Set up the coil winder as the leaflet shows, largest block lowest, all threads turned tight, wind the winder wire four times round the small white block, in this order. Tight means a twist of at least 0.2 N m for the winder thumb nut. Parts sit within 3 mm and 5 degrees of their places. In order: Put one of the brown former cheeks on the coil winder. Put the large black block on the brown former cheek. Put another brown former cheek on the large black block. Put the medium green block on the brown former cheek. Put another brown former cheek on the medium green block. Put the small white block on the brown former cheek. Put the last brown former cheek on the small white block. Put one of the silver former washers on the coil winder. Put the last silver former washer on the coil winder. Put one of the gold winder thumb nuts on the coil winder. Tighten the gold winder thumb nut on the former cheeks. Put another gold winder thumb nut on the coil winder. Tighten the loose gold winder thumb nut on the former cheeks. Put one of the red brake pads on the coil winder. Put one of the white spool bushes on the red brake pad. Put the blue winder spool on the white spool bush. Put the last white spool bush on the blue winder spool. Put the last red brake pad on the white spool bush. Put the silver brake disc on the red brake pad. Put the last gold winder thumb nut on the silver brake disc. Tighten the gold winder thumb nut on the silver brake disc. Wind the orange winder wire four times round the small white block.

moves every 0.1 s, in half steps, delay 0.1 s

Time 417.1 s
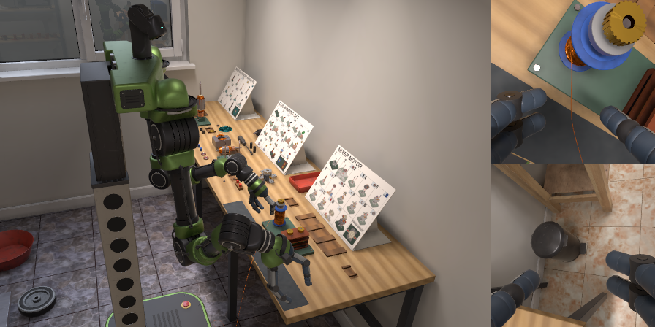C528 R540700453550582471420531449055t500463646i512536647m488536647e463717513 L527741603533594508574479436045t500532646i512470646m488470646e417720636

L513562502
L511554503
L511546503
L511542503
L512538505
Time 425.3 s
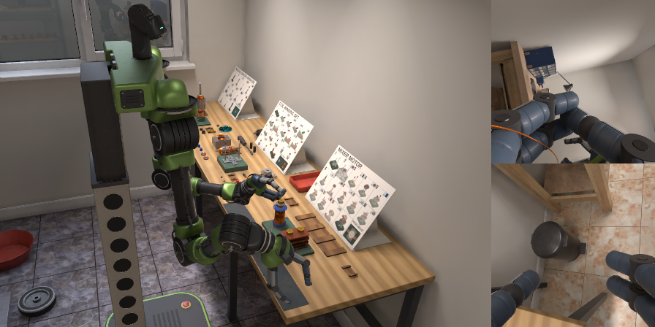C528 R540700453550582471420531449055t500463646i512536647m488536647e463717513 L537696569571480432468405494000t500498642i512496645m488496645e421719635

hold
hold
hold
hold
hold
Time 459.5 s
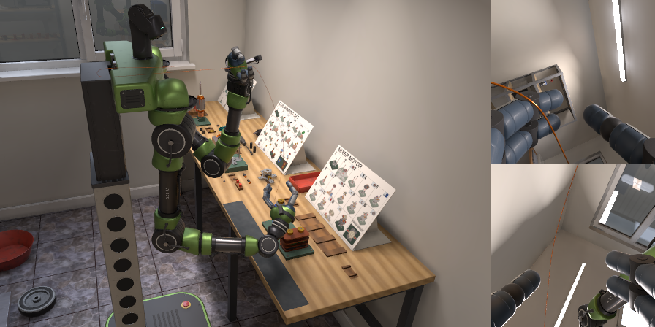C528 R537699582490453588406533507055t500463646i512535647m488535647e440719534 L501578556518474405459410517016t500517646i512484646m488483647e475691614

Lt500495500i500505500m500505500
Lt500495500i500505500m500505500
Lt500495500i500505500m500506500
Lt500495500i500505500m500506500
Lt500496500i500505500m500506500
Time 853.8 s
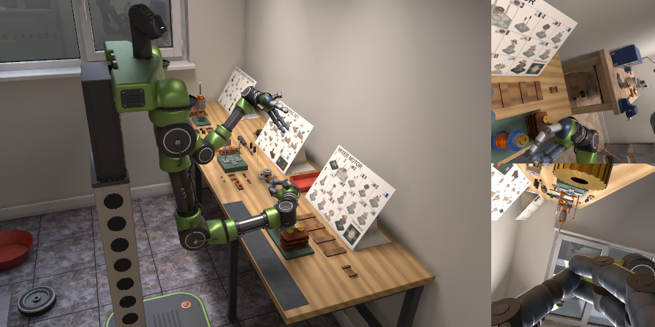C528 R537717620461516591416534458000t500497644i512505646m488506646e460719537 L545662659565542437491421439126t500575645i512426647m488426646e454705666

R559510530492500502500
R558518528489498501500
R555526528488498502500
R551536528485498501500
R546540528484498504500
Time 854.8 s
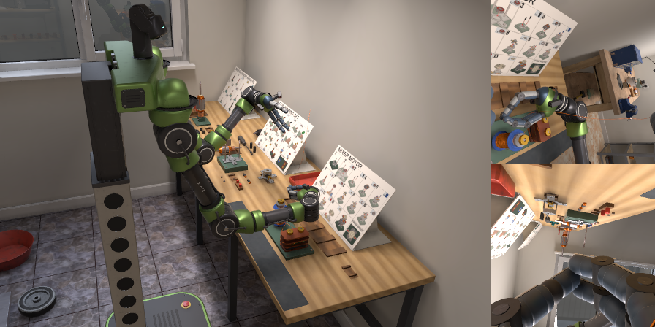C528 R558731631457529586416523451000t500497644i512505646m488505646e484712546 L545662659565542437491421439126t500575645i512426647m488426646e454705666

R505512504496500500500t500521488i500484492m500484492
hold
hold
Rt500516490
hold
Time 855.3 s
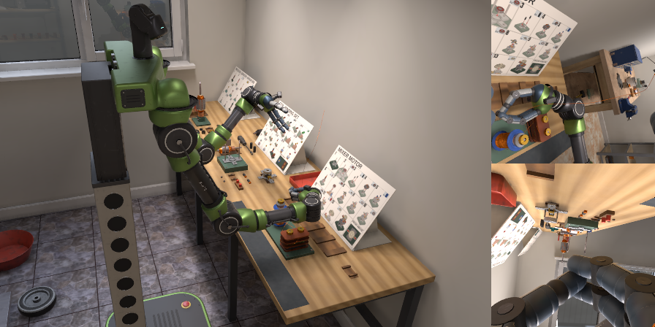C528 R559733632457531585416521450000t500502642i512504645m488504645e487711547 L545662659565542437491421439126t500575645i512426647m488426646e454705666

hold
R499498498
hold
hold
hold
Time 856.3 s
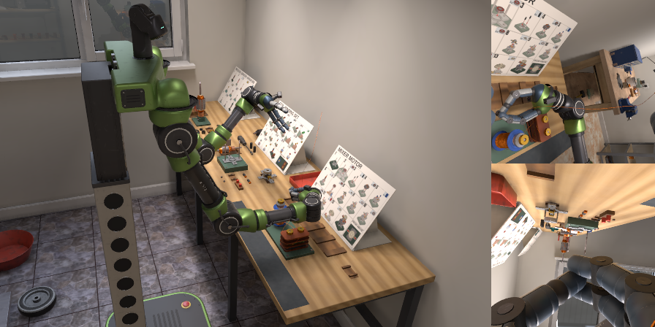C528 R559733632457531585416521450000t500502642i512504645m488504645e487711547 L545662659565542437491421439126t500575645i512426647m488426646e454705666

hold
hold
hold
hold
hold
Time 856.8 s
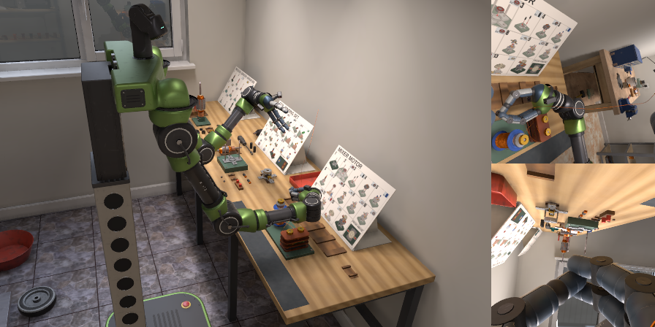C528 R559733632457531585416521450000t500502642i512504645m488504645e487711547 L545662659565542437491421439126t500575645i512426647m488426646e454705666

hold
hold
hold
hold
hold
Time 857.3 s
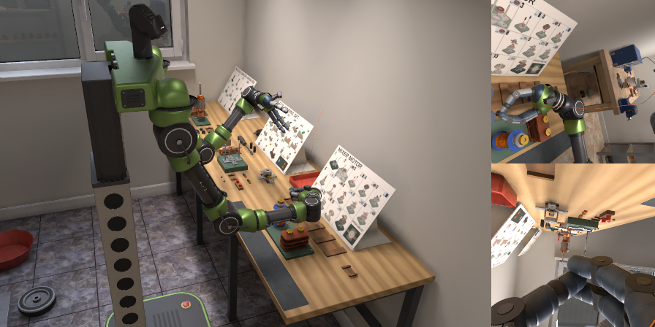C528 R559733632457531585416521450000t500502642i512504645m488504645e487711547 L545662659565542437491421439126t500575645i512426647m488426646e454705666

hold
hold
hold
hold
hold
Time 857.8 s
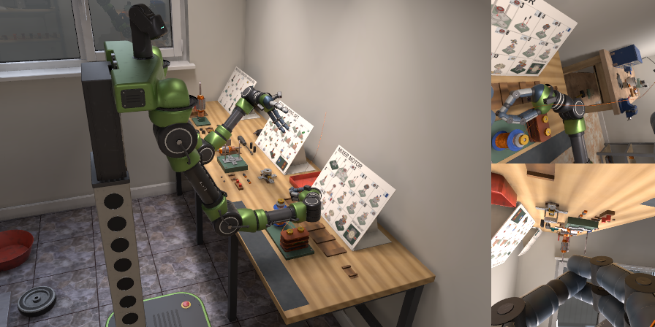C528 R559733632457531585416521450000t500502642i512504645m488504645e487711547 L545662659565542437491421439126t500575645i512426647m488426646e454705666

hold
hold
hold
hold
hold
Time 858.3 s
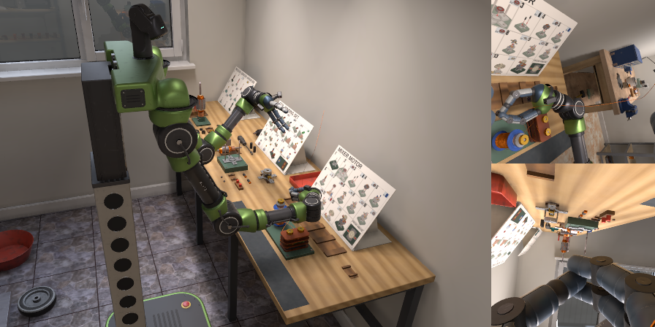C528 R559733632457531585416521450000t500502642i512504645m488504645e487711547 L545662659565542437491421439126t500575645i512426647m488426646e454705666

hold
hold
hold
hold
hold
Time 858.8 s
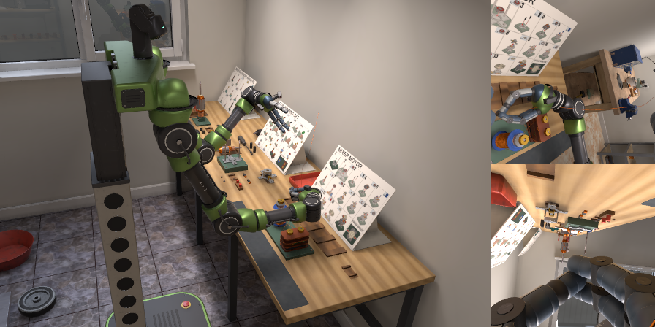C528 R559733632457531585416521450000t500502642i512504645m488504645e487711547 L545662659565542437491421439126t500575645i512426647m488426646e454705666

hold
hold
hold
hold
hold
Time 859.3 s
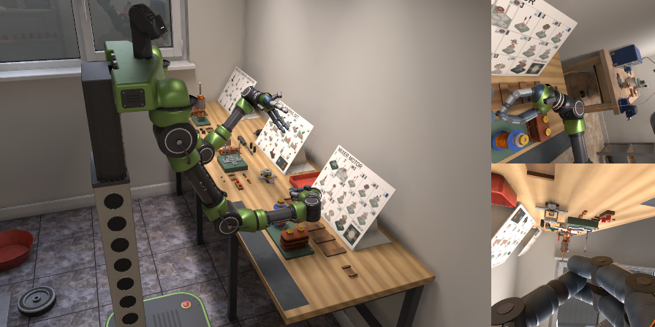C528 R559733632457531585416521450000t500502642i512504645m488504645e487711547 L545662659565542437491421439126t500575645i512426647m488426646e454705666

hold
hold
hold
hold
hold
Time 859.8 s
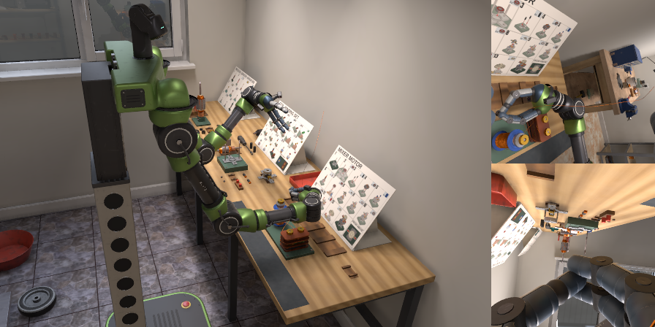C528 R559733632457531585416521450000t500502642i512504645m488504645e487711547 L545662659565542437491421439126t500575645i512426647m488426646e454705666

hold
hold
hold
hold
hold
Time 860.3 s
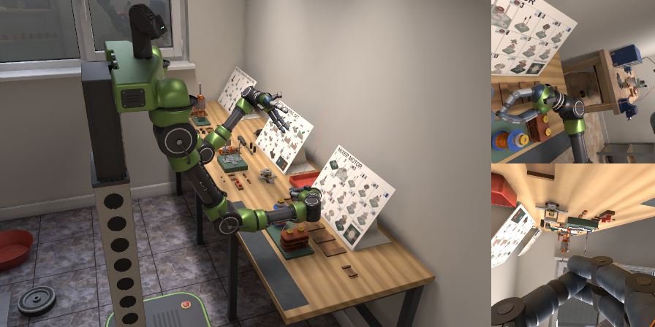C528 R559733632457531585416521450000t500502642i512504645m488504645e487711547 L545662659565542437491421439126t500575645i512426647m488426646e454705666

hold
hold
hold
hold
hold
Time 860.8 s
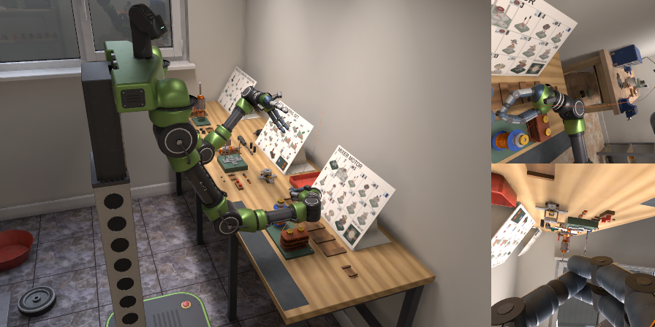C528 R559733632457531585416521450000t500502642i512504645m488504645e487711547 L545662659565542437491421439126t500575645i512426647m488426646e454705666

hold
hold
hold
hold
hold
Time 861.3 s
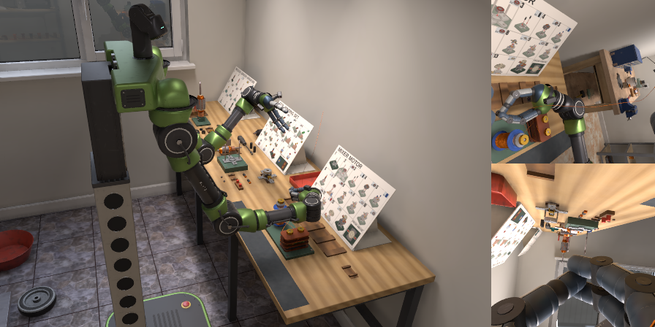C528 R559733632457531585416521450000t500502642i512504645m488504645e487711547 L545662659565542437491421439126t500575645i512426647m488426646e454705666

hold
hold
hold
hold
hold
hold
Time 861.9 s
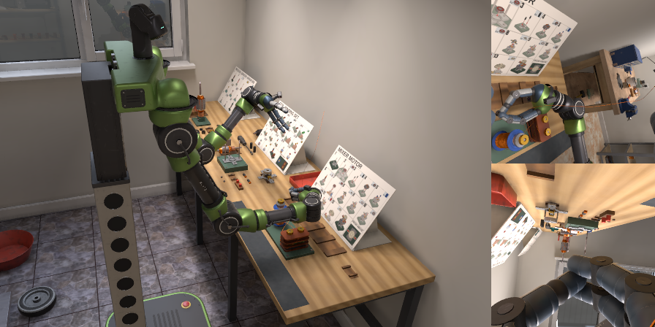C528 R559733632457531585416521450000t500502642i512504645m488504645e487711547 L545662659565542437491421439126t500575645i512426647m488426646e454705666

hold
hold
hold
hold
hold
hold
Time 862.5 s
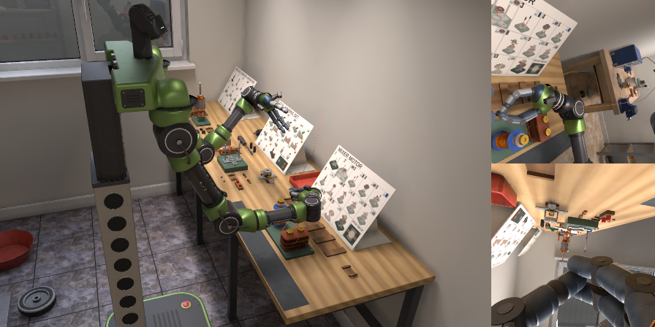C528 R559733632457531585416521450000t500502642i512504645m488504645e487711547 L545662659565542437491421439126t500575645i512426647m488426646e454705666

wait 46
L500500482504506495500
L502500465511510492500
L506500438517518484500
L508502421522522482500
L510502407525526478500
L511502401528528476500
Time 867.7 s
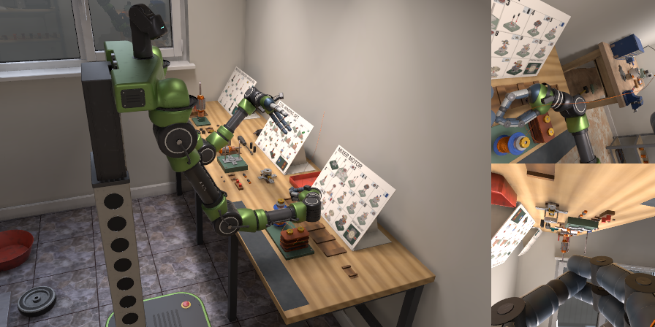C528 R559733632457531585416521450000t500502642i512504645m488504645e487711547 L546662651563542435481427434126t500575645i512426647m488426646e456705664

L512502399529528473500
L511504397529530473500
L511504397529530473500
L511504397528530476500
L514504398528530476500
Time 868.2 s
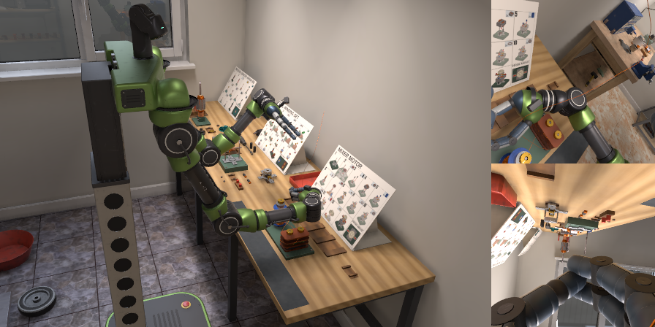C528 R559733632457531585416521450000t500502642i512504645m488504645e487711547 L549664631557545431456446428126t500575645i512426647m488426646e462703657

L516506401528530476500
L516510410526528477500
L518512423523524479500
L517516434
L518516443507508492500
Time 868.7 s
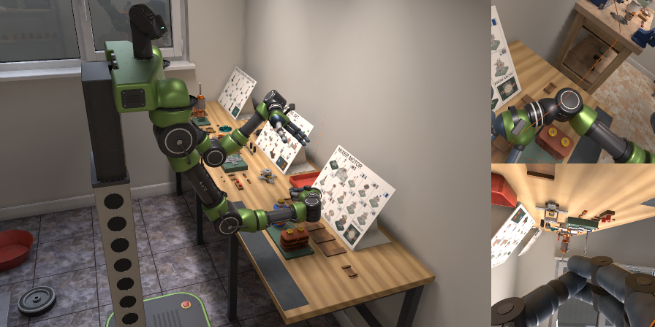C528 R559733632457531585416521450000t500502642i512504645m488504645e487711547 L552666612551549429435469431126t500575645i512426647m488426646e470699650

L519518450
R497498499 L521520453502500499500
L523522454
L524524456
L525526457
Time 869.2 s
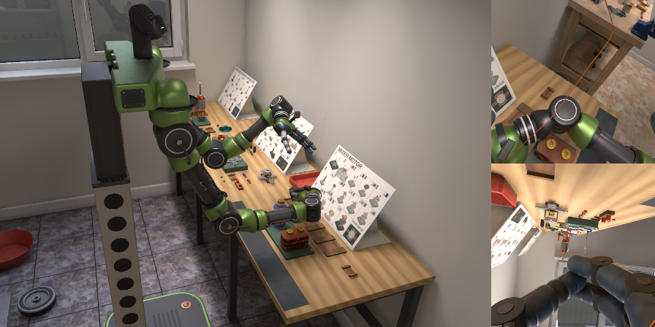C528 R559733632457531585416521450000t500502642i512504645m488504645e487711547 L557670601550550429432473432126t500575645i512426647m488426646e472698644

L525528457
L526528459
L526528459
L526526459
L527528461
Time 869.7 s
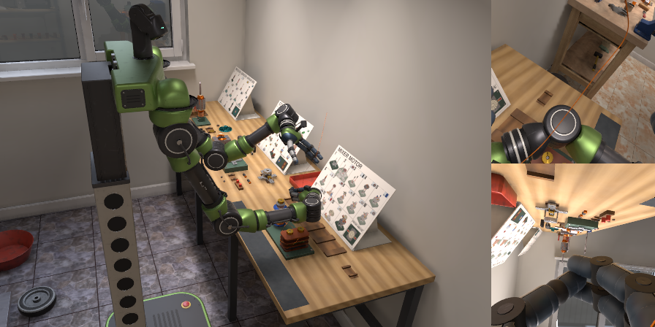C528 R559733632457531585416521450000t500502642i512504645m488504645e487711547 L563675592550550430432473432126t500575645i512426647m488426646e473697640

L525526462
L524522467
L513514477
L505506488
hold
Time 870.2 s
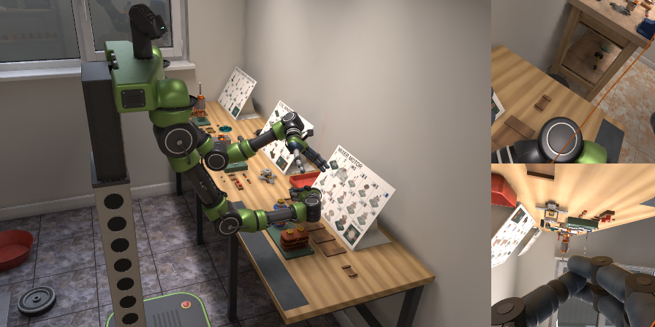C528 R559733632457531585416521450000t500502642i512504645m488504645e487711547 L568681585550550430432473432126t500575645i512426647m488426646e475696637

hold
hold
hold
hold
hold
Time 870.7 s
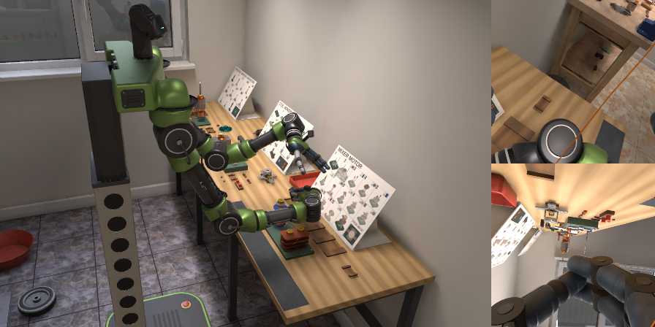C528 R559733632457531585416521450000t500502642i512504645m488504645e487711547 L568681585550550430432473432126t500575645i512426647m488426646e474696637

hold
hold
hold
hold
hold
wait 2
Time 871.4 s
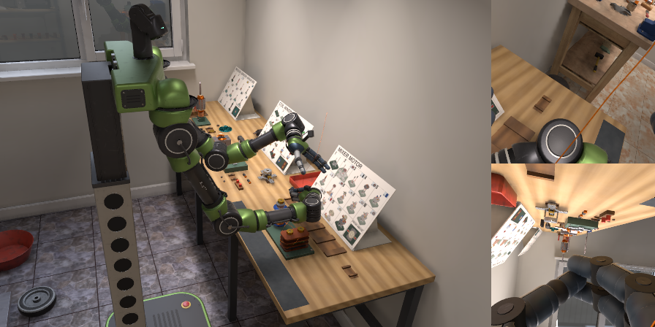C528 R559733632457531585416521450000t500502642i512504645m488504645e487711547 L568681585550550430432473432126t500575645i512426647m488426646e474696637

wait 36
Lt500498500i500502500m500502500
Lt500494500i500505500m500505500
Lm500505500
Lt500495500i500504499m500505500
Lt500495500i500504499m500505500
Lt500495500i500504500m500505500
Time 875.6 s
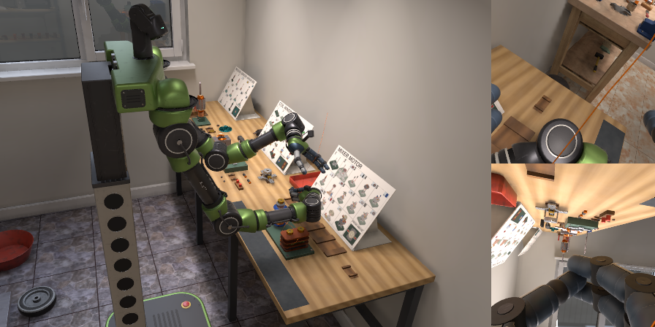C528 R559733632457531585416521450000t500502642i512504645m488504645e487711547 L568681585550550430432473432119t500569645i512432647m488433647e474696637

Lt500495500i500505500m500504500
Lt500495500i500505500m500504500
Lt500495500i500505500m500504500
Lt500495500i500505500m500504500
Lt500495500i500505500m500504500
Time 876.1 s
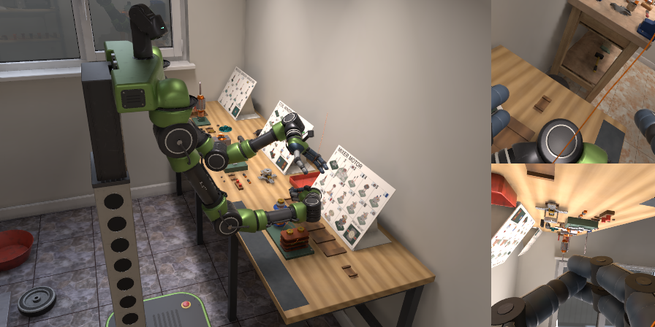C528 R559733632457531585416521450000t500502642i512504645m488504645e487711547 L568681585550550430432473432103t500560646i512440647m488440647e474696637

Lt500495500i500505500m500504500
Lt500495500i500505500m500504500
Lt500495500i500505500m500504500
Lt500495500i500505500m500505500
Lt500495500i500505500m500505500
Lt500495500i500505500m500505500
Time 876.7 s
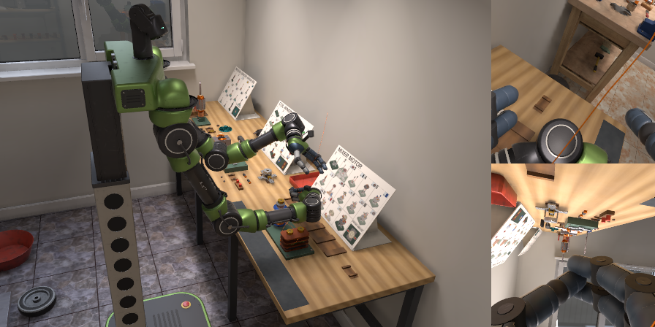C528 R559733632457531585416521450000t500502642i512504645m488504645e487711547 L568681585550550430432473432089t500553645i512447647m488446647e474696637

Lt500495500i500505500m500505500
Lt500495500i500505500m500505500
Lt500495500i500505500m500505500
Lt500495500i500505500m500505500
Lt500495500i500505500m500505500
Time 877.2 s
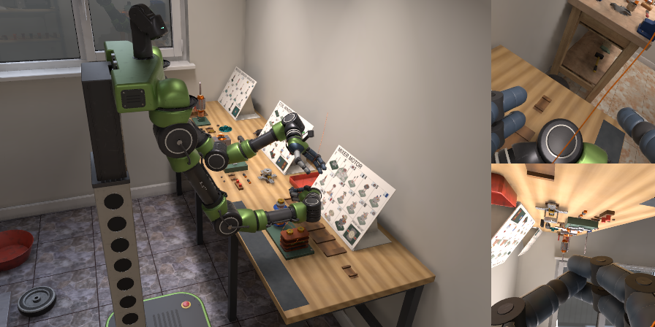C528 R559733632457531585416521450000t500502642i512504645m488504645e487711547 L568681585550550430432473432075t500545645i512454646m488453647e474696637

Lt500495500i500505500m500505500
Lt500495500i500505500m500505500
Lt500495500i500505500m500505500
Lt500495500i500505500m500505500
Lt500495500i500505500m500505500
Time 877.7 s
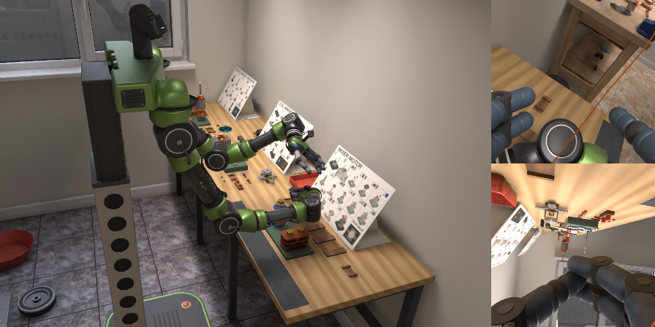C528 R559733632457531585416521450000t500502642i512504645m488504645e487711547 L568681585550550430432473432061t500538645i512461647m488460647e474696637

Lt500495500i500505500m500505500
Lt500495500i500505500m500505500
Lt500495500i500505500m500505500
Lt500495500i500505500m500505500
Lt500495500i500505500m500505500
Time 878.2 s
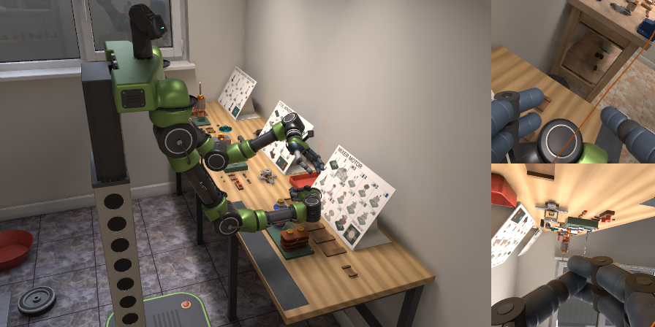C528 R559733632457531585416521450000t500502642i512504645m488504645e487711547 L568681585550550430432473432047t500531646i512468647m488467647e474696637

Lt500495500i500505500m500505500
Lt500495500i500505500m500505500
Lt500495500i500505500m500505500
Lt500495500i500505500m500505500
Lt500495500i500505500m500505500
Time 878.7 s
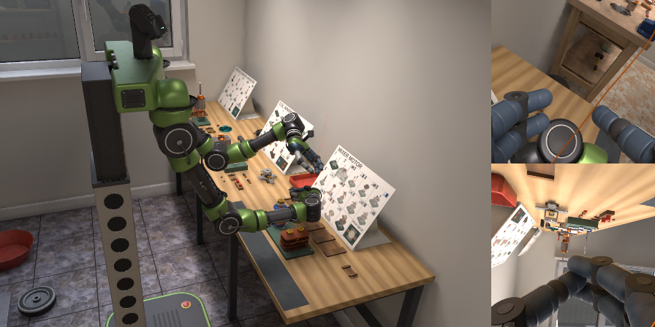C528 R559733632457531585416521450000t500502642i512504645m488504645e487711547 L568681585550550430432473432032t500524646i512475647m488474647e474696637

Lt500495500i500505500m500505500
Lt500495500i500505500m500505500
Lt500495500i500505500m500505500
Lt500495500i500505500m500505500
Lt500495500i500505500m500505500
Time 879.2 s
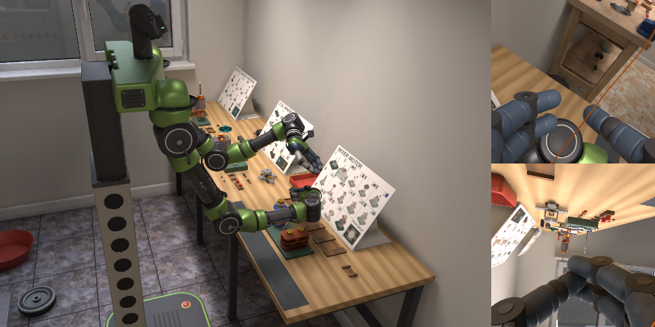C528 R559733632457531585416521450000t500502642i512504645m488504645e487711547 L568681585550550430432473432018t500516646i512482647m488481647e474696637

Lt500495500i500505500m500505500
Lt500495500i500505500m500505500
Lt500495500i500505500m500505500
Lt500495500i500505500m500505500
Lt500496500i500505500m500506500
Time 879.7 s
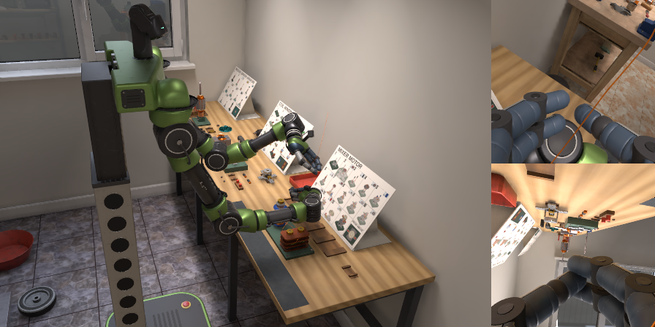C528 R559733632457531585416521450000t500502642i512504645m488504645e487711547 L568681585550550430432473432004t500509646i512489647m488488647e474696637

Li500505500m500506500
Lt500499500i500502500m500503500
Lt500493497i500505498m500505498
Lt500487493i500510495m500509495
Lt500481489i500515492m500515492
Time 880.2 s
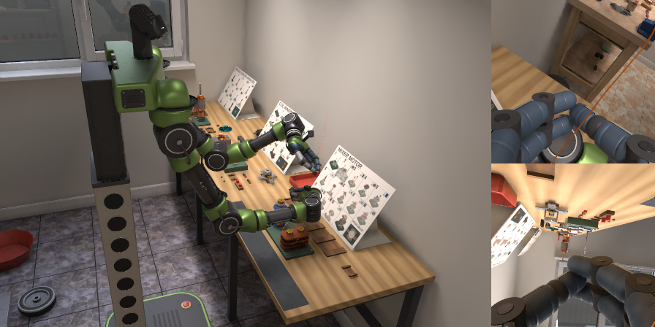C528 R559733632457531585416521450000t500502642i512504645m488504645e487711547 L568681585550550430432473432000t500505645i512494647m488494647e474696637

Lt500484490i500514493m500513493
Lt500491496i500508497m500507497
Lt500498499i500503499m500502499
Lt500502501i500499500m500499501
hold
hold
Li500501500
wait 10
L499490494497500499500
L502480487495500498500
L505466479491500500500t500499500i500502499m500501499
